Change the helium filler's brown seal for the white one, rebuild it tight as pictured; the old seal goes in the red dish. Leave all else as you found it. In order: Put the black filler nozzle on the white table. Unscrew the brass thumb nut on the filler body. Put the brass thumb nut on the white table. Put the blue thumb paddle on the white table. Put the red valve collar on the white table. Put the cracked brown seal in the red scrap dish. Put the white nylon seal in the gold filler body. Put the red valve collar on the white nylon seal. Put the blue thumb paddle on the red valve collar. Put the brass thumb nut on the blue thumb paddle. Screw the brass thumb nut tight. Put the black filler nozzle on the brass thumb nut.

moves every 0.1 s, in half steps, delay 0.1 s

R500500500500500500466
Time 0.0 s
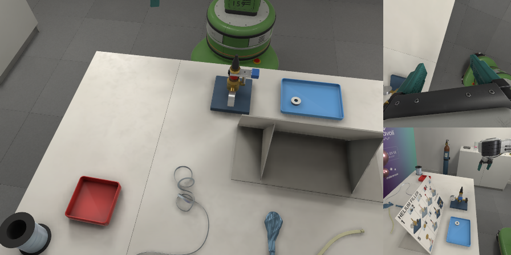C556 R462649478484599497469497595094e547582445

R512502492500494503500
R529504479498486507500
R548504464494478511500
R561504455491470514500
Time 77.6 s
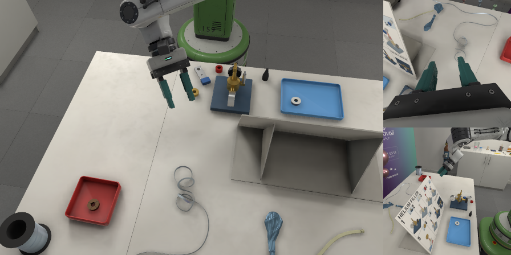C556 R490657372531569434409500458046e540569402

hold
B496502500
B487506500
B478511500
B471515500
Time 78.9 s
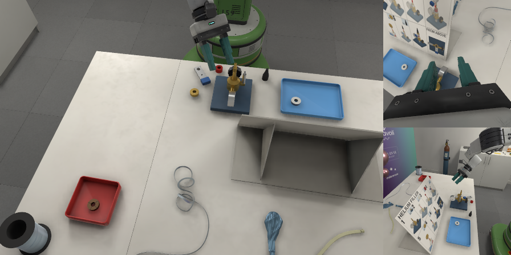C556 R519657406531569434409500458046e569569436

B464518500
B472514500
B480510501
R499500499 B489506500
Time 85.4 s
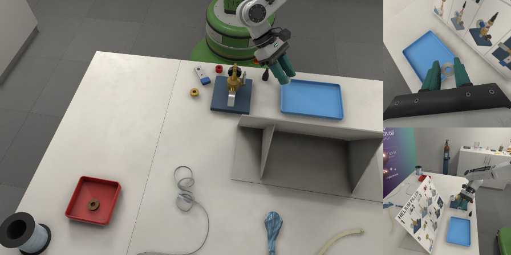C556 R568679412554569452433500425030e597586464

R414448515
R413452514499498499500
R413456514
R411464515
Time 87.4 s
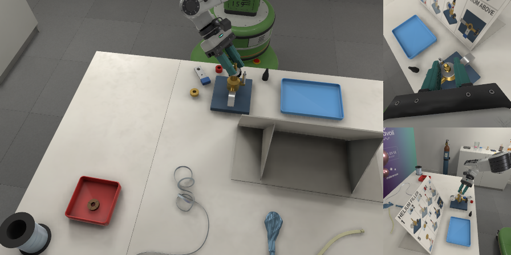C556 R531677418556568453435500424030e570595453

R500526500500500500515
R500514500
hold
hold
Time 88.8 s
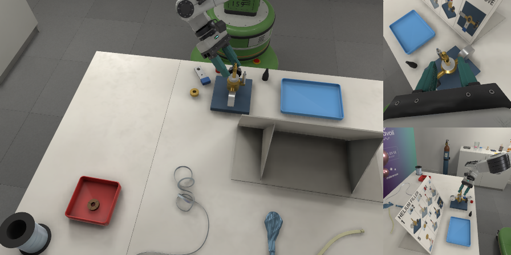C556 R527678422554569452434500425045e567596453

R467496578500532500500
R474516588501536499500
R482532591501536499500
R487544587500536500500
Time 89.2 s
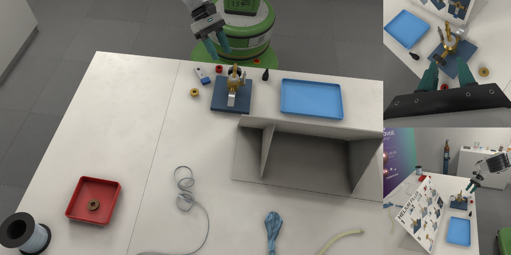C556 R520678439541569440418500443041e565596452

R490558579501536501500
R493566568501534501500
R498560540500528500500
R501546513500520500500
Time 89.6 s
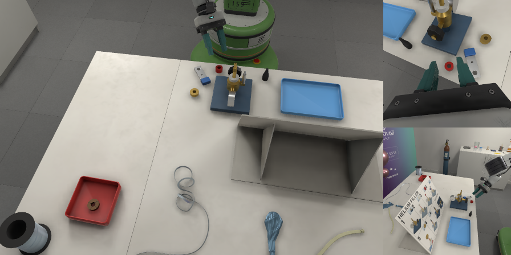C556 R518691455524569432406500466041e561603454

R503526500501512499500
hold
hold
hold
R502508485
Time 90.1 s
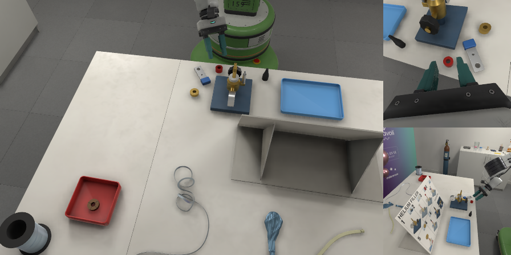C556 R518696455519569430404500474041e560605455

R506518471
R509528468
R509534474
R505532485
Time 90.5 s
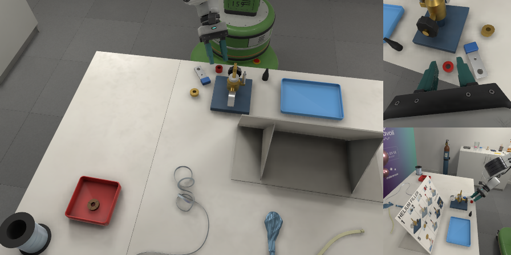C556 R519700450520569430404500473041e561605455

R500524494
R499512501
hold
hold
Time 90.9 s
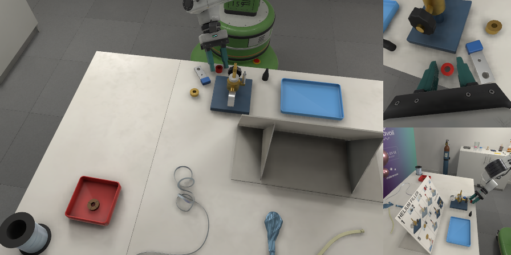C556 R520705448520569430404501473041e560607456

R500500500500500500460
hold
hold
hold
R500498500
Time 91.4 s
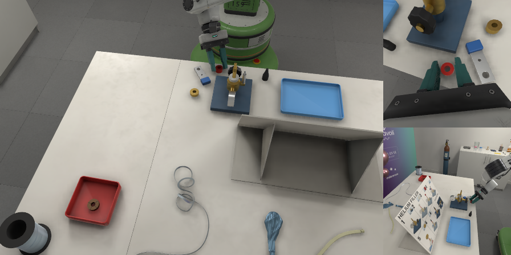C556 R520705448520569430404500473029e560607456

hold
hold
hold
R500474500500496500500
R501446499500494500500
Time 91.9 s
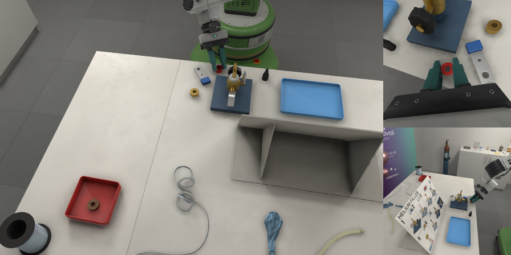C556 R520705448520569430404500473026e560607456

R505420490500488500500
R510406481500480500500
R513404470500478500500
R515406460500478500500
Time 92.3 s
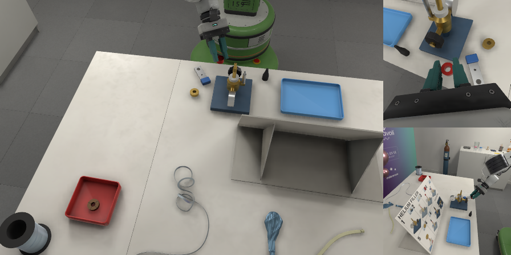C556 R521689446525570433406500465026e564598453

R517410450499476499500
R519414443499476499500
R521422433500478500500
R524432428500478500500
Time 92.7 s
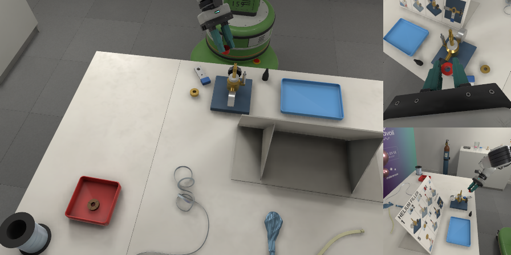C556 R524670436537569438414500449026e571586450

R522454426499480501500
R519478434499482501500
R514506455499486499500
R508524476499492499500
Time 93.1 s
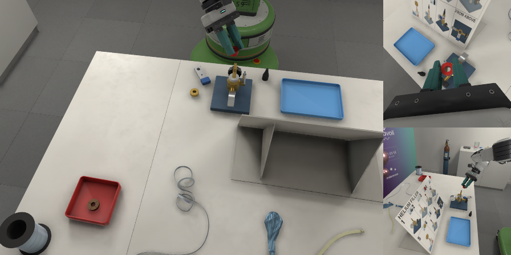C556 R529660421545570444422500437026e575578450

R503520492500496500500
hold
hold
hold
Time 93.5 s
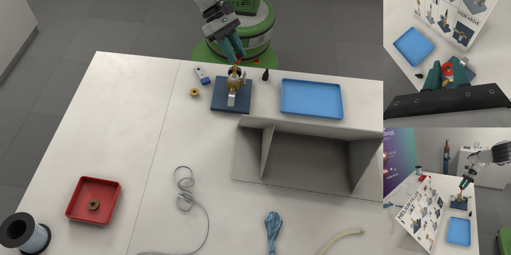C556 R530663418548569446425500433026e574580450

R500510500
R499520501
R499530501
R499536501
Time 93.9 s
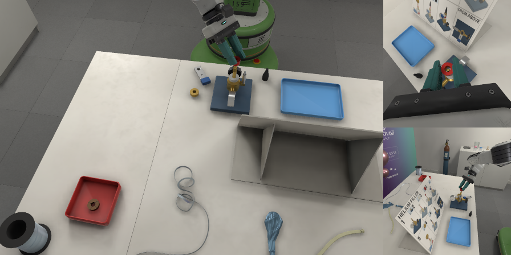C556 R530666418548569446425500434026e574582450

R500536500e489514499
R500534500e490516501
R500536500
R499538501
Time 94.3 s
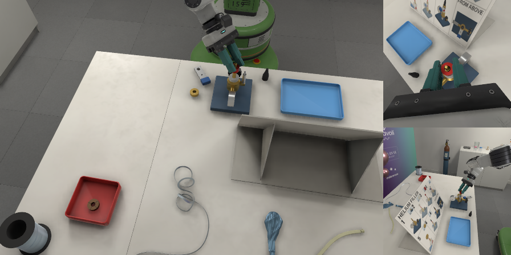C556 R530674418548569446425500433026e571586451

R499532501
R500522500500500500515
R500512500
hold
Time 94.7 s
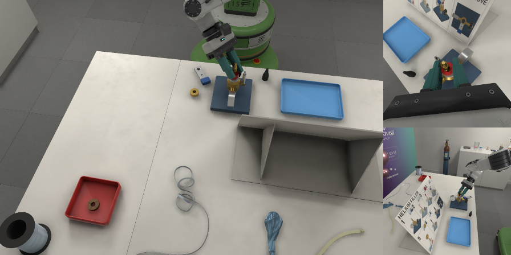C556 R530680418548569446425500433026e570591451

hold
hold
hold
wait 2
R488482514
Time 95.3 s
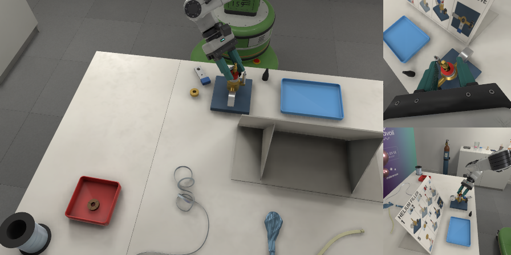C556 R530681418548569446425500433041e570591452

R474466528500502500500
R461464543500506500500
R453474556500512500500
R443498565500518500500
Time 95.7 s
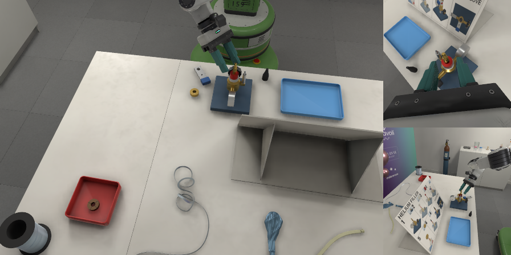C556 R525675423547570445424500435041e568590451

R437522570500520500500
R437540570500522500500
R441552566499522499500
R447566555499520499500
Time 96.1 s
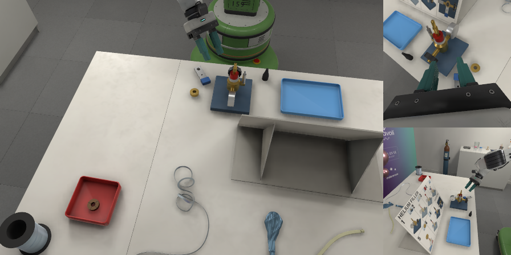C556 R512679438538570439415500447041e558595450

R455572543500520500500
R473562521501516501500
R489548502501512501500
R497526497
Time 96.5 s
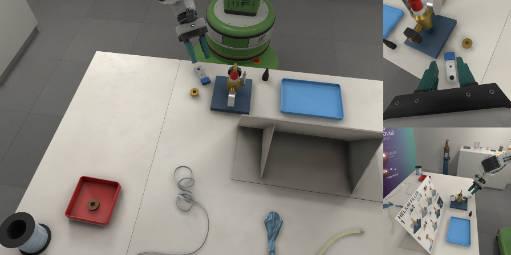C556 R503693447530569434409500459041e547606453

R500508500500502500500
hold
hold
R505518485
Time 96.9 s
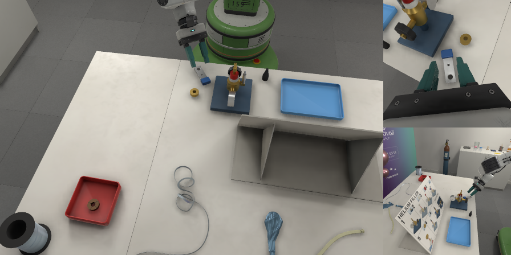C556 R503696446528569433408500462041e547607454

R510536472
R508542479e497510505
R505536493
R501520499500502500500
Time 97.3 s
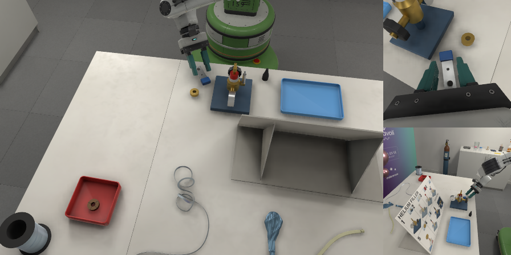C556 R504703442528569433408500462041e547609455

R500506500
hold
R500500500500500500460
hold
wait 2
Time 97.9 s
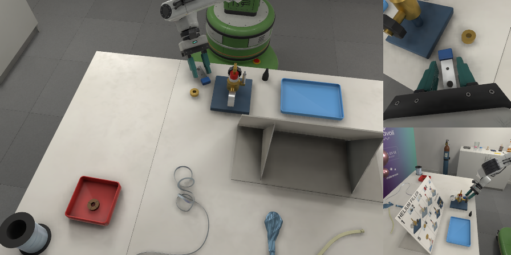C556 R504705442527569433407500462041e546610456

hold
hold
hold
hold
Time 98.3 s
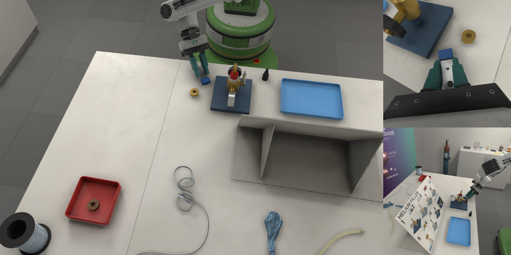C556 R504705442527569433407500462025e546610456

R501474501500496500500
R503446500500490500500
R509424495500478500500
R518412490500470500500
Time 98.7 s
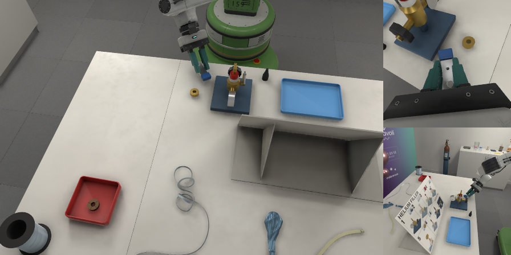C556 R505698442531569435409500458025e547607454

R526406484500466500500
R534408481500464500500e529458485
R538412474499462499500e516436475
R543414470499464499500e502412469
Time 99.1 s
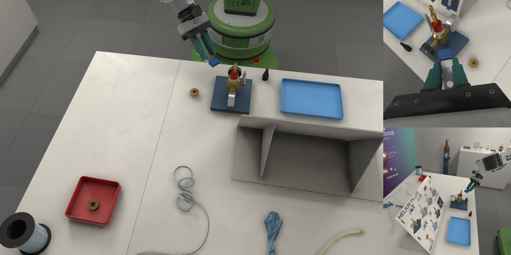C556 R511678439546570445423500436025e554599451

R544418466500464500500e500398470
R550422463501462499500e507398478
R555428459501462499500e512406486
R558438454500464500500e524420494
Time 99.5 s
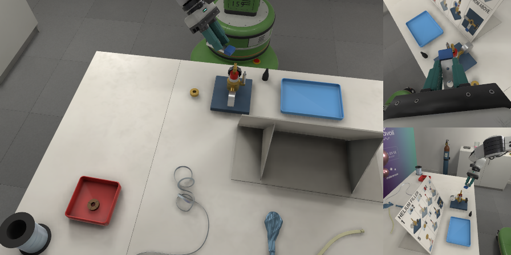C556 R521661431559569459443500418025e555579445

R562454450500466500500e537448502
R562474450500466500500
R555510459499468499500
R538542471499472499500
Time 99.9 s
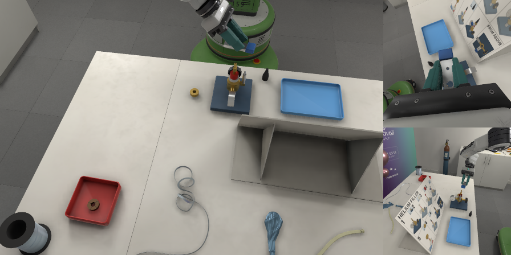C556 R534653421568570476466500406025e562567445

R522552486500478500500
R509544495500484500500
R503526500499492501500
hold
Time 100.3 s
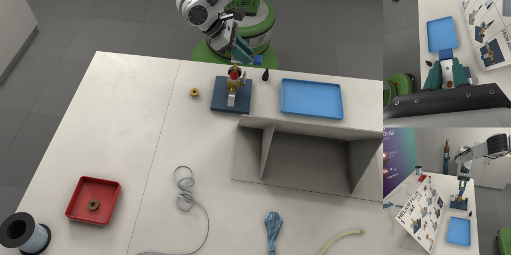C556 R538663418571569487481500402025e562575446

R500500500500500500500
hold
R499500501
hold
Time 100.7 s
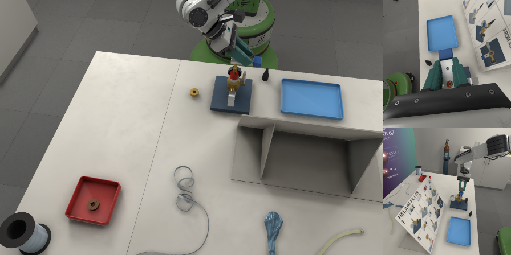C556 R538664418571569487482500402025e562576446

R500510500
R500522500
R500530500
R500534500
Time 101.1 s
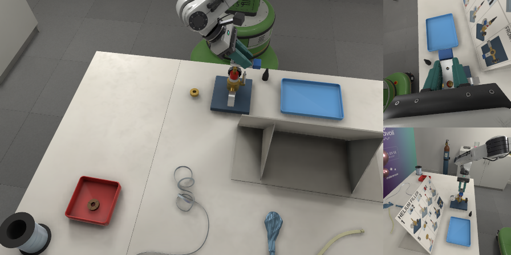C556 R538667418571569487482500402025e562578446

R501534501e487518501
R499532501
R499526501
R500522500500500500517
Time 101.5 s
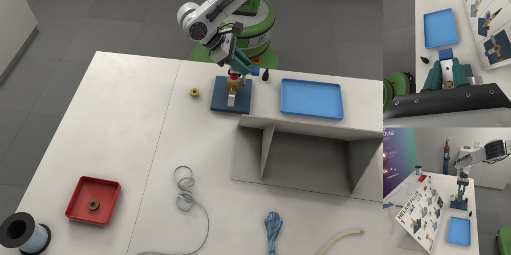C556 R538674418571569487482500402025e559583446

hold
hold
hold
hold
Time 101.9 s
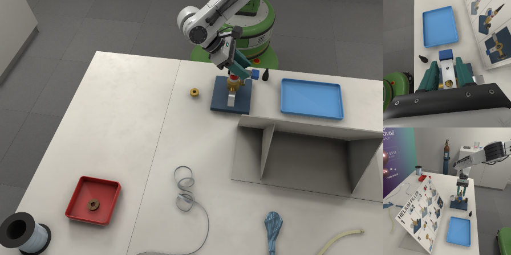C556 R538676418571569487482500402041e558585447

hold
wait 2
R500480503
R499460501500498503503
R491454502501490510500
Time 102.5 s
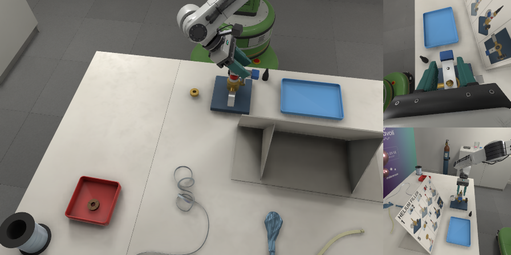C556 R538673418571569487482500402042e559584447

R478460506502480514500
R463470509503476519500
R448478511502474523500e503498500
R441490512500472524500e494506500
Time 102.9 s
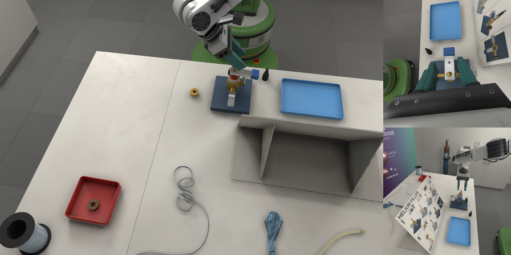C556 R532666419563578497496500400045e563580447

R437502511499472523500
R437512511499472523500
R437520511496472522500
R441526510496472522500
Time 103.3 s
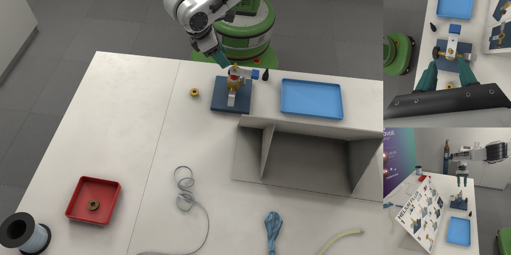C556 R519667421548587508517500401045e561583447

R443532508494474524500
R449538506493474522500
R454544506492474521500e499534511
R459550505490472522500e502534511
